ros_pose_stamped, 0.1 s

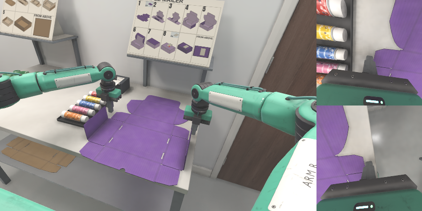R 688 -226 26, 0 -1 -100, -2 -100 1, 0. L 697 202 29, 0 0 -100, -2 -100 0, 0. Base. Camera 108 -194 521, 81 20 -55, 28 -96 7
right_pose: {position: {x: 0.6880, y: -0.2264, z: 0.0260}, orientation: {x: 1.000, y: -0.011, z: 0.001, w: 0.003}}
right_gripper: {position: 0.0000}
left_pose: {position: {x: 0.6966, y: 0.2024, z: 0.0285}, orientation: {x: 1.000, y: -0.009, z: 0.002, w: 0.002}}
left_gripper: {position: 0.0000}
base: {forward: 0.0000, left: 0.0000, turn_left: 0.000}

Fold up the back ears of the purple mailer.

right_pose: {position: {x: 0.6884, y: -0.2274, z: 0.0073}, orientation: {x: 1.000, y: -0.011, z: 0.002, w: 0.003}}
left_pose: {position: {x: 0.6972, y: 0.2035, z: 0.0102}, orientation: {x: 1.000, y: -0.010, z: 0.002, w: 0.002}}
base: {forward: 0.0000, left: 0.0001, turn_left: 0.001}
